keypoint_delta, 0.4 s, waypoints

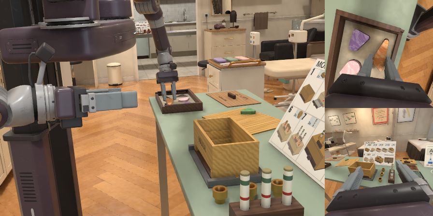R -83 151 625, 92 7 38, 38 -13 -91, 94. L 13 385 1540, 7 95 -31, -98 1 -20, 35. Base. Camera 430, -1 27 96, 100 5 0

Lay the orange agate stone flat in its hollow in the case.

L499498495510499501490499497 B500500500
